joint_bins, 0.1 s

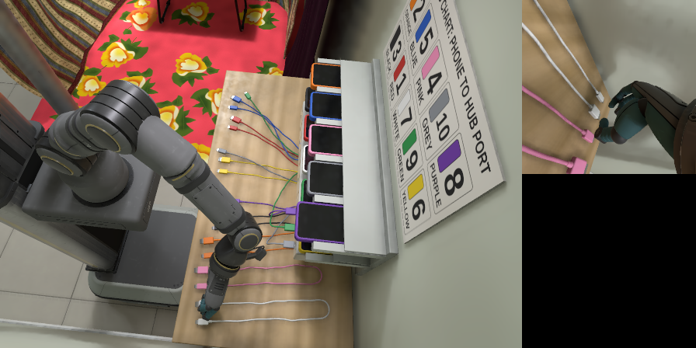R joints 14 38 -6 108 128 -60 -76, 355 -243 33, -43 -5 -90, -5 -100 8, 14, tips 14 21 90, 14 58 92, 5 37 62. Torso joints 528. Base. Camera 459 -325 832, -1 46 -89, 99 10 4

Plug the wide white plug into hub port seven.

128 132 127 129 124 133 132 46 128 128 128 128 128 128 128 128 128 128 128 128 128
